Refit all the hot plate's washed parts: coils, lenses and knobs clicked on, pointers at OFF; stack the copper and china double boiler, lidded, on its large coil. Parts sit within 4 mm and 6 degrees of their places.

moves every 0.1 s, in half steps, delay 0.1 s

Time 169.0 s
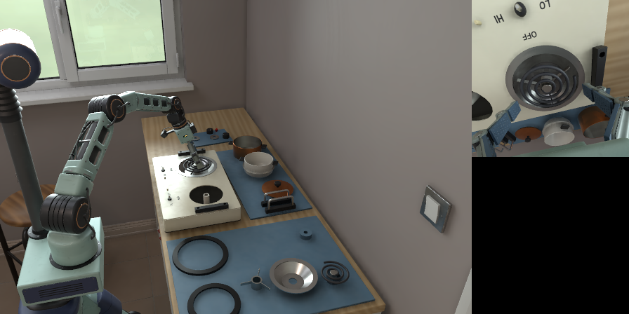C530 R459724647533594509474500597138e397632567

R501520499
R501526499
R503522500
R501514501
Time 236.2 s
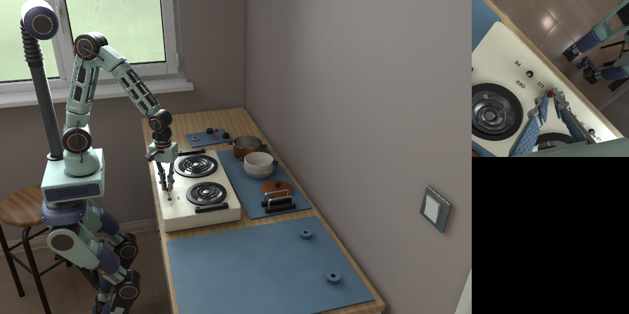C530 R433726600501600501404501527014e375595621

hold
hold
hold
R500520500
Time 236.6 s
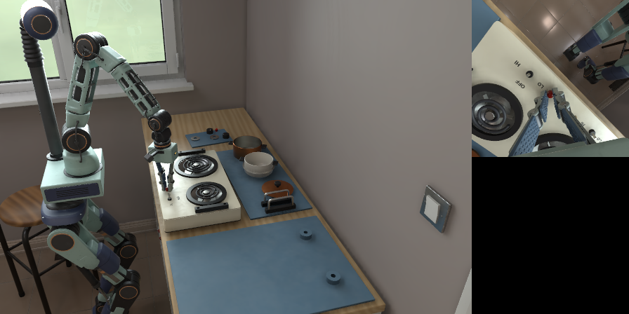C530 R433727600501600501404501527014e375595621

R500510500
R500504500
R500496500
hold
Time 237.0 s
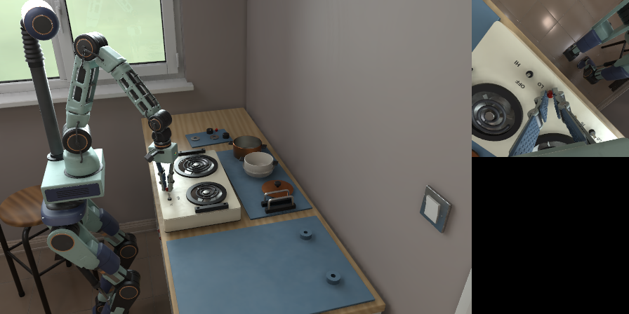C530 R433727600501600501404501527014e374595621

hold
R500496500500500500512
hold
R500496500
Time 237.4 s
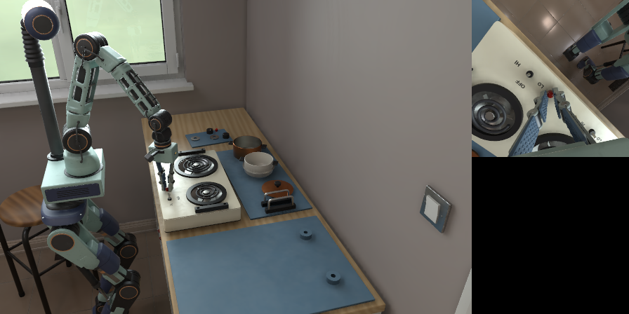C530 R433726600501600501404501527020e374595621

hold
R500498500
R500480500
R502460507501500499500
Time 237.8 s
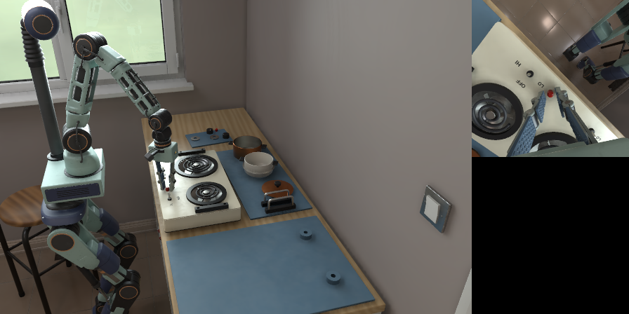C530 R433726600500600501404500527026e374595621

R508452532504502498503
R517456562507504498500
R523474587507506498500
R525494599507506498500
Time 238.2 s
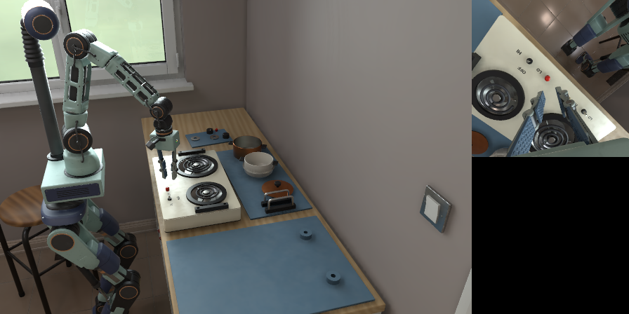C530 R435716609502600504404501529029e366593619

R527504606507504498500
R527506606507504498500
R527504606508504497500
R528504605508504497500
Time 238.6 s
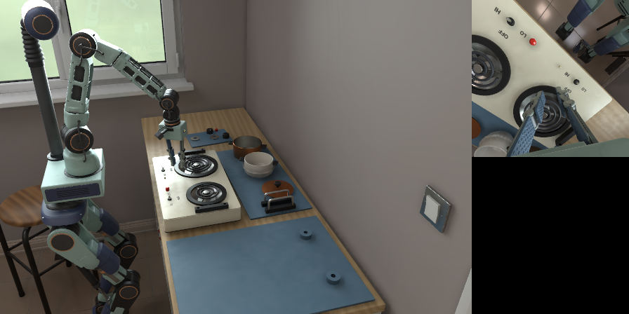C530 R441716632503600508405501532029e368593624

R527504604508504497500
R527506606508504497500
R525504605508504497500e521514542
R527504606508504497500
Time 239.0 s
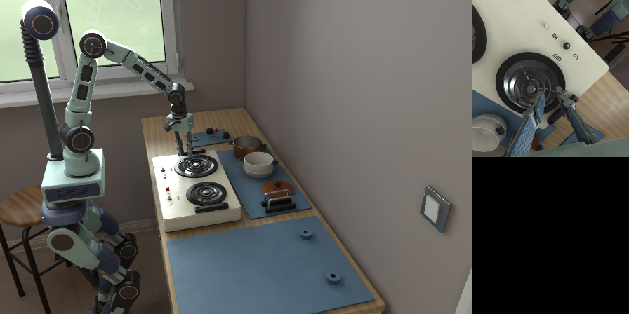C530 R447717655505599513406500535029e373596631

R527504606508504497500
R528504605508504497500
R528504602508504497500
R527504604508504497500
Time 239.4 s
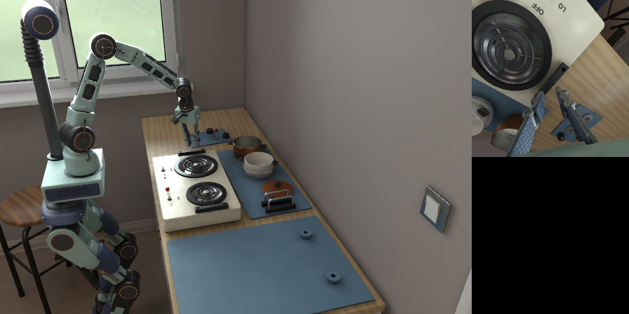C530 R453718678507598518408500538029e378600641

R527504606507504495500
R527504606507504495500
R527504606508506497500e518534552
R527506606508504497500e516536553
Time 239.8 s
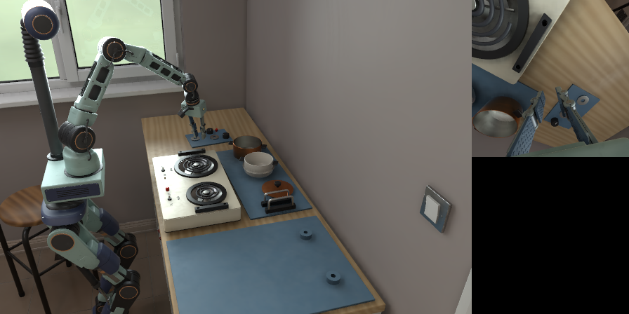C530 R459719702510597522409500541029e383606651

R527504604507504495500
R528504605507504495500
R528504605507504495500
R527504604508504494500
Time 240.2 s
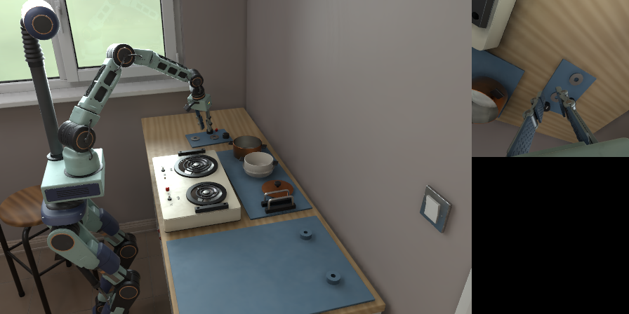C530 R464720725513596526410500544029e388615663

R528504602510504495500
R528504605508504497500
R528508605507506495500
R527516601508506494500
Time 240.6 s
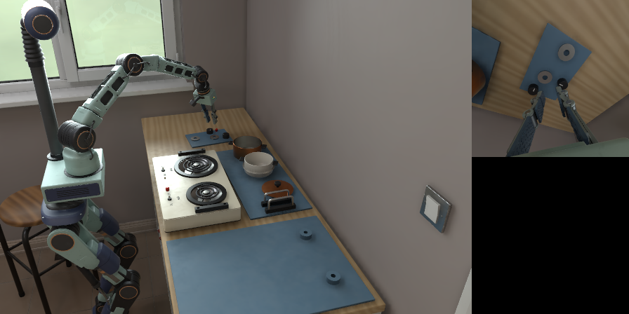C530 R470721748516594530412500547029e393628673

R523540581508504494500
R518562557510504495500
R511562532507504495500
R506546508
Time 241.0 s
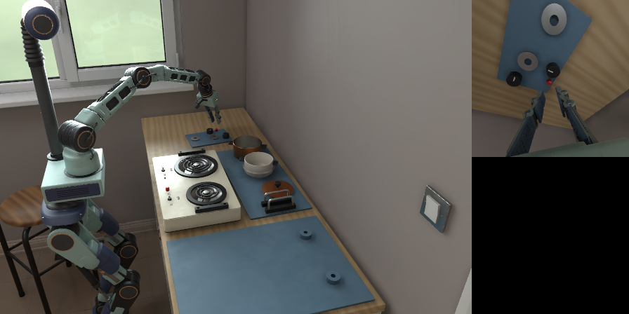C530 R474731764519592534414500550029e397645682

R501524499
R501508499503500500500
hold
hold
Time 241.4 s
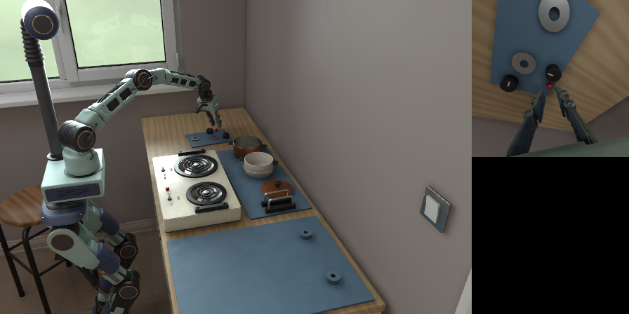C530 R474735765520591535414500551029e398647683

R501500499
hold
R503500497
hold
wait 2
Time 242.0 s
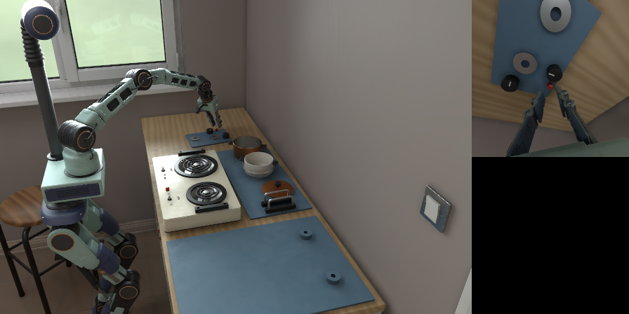C530 R475735764521591535414500551029e398647683

R499512501
R499522504e495516512
R499528504e493516510
R497524503e500512506
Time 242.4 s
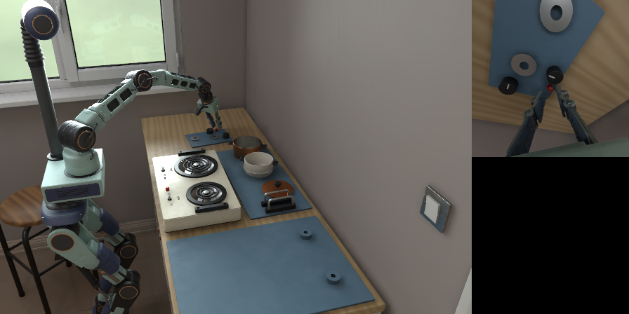C530 R475738765521591535414500551029e398649684

Re501504501
R500504500
hold
R500500500500500500478
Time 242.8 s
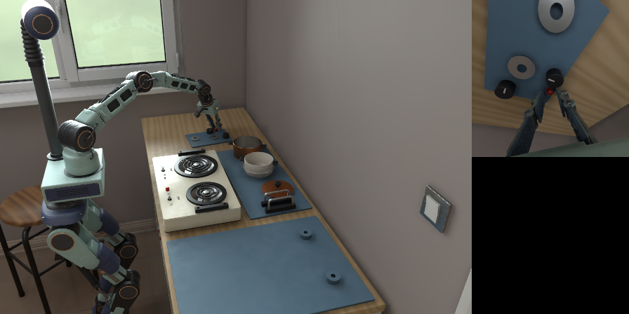C530 R474741765521591535414500551029e398650684

R500500500
hold
hold
hold
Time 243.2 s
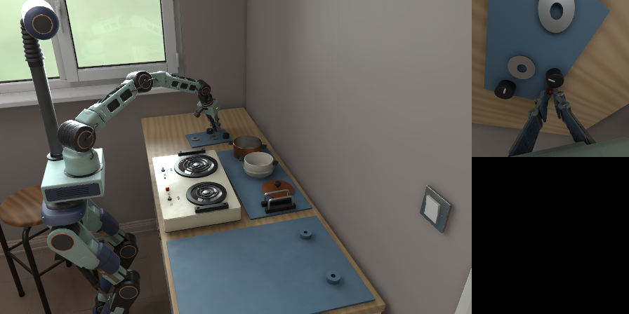C530 R474741765521591536414500551014e398650684

hold
hold
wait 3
R499500501
hold
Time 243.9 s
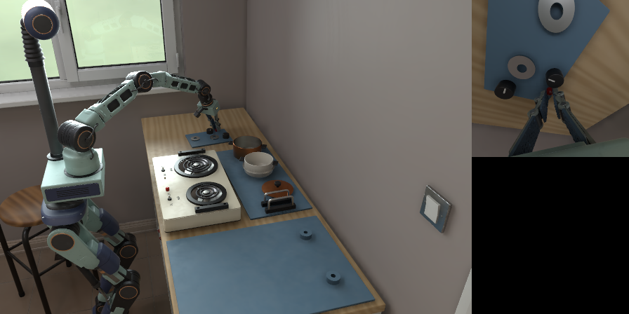C530 R474741765521591535414500551013e398650684

hold
hold
R499482499
R498460493500498500500
